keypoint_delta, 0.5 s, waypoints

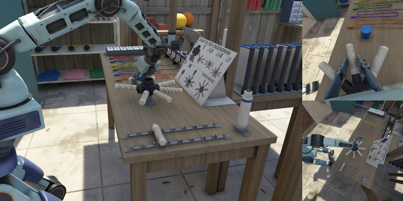R -64 449 1213, -36 79 50, 81 0 59, 34. Base. Camera 534, 1 42 91, 100 -2 0

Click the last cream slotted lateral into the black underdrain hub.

R500450479500500502500500502 B500500499
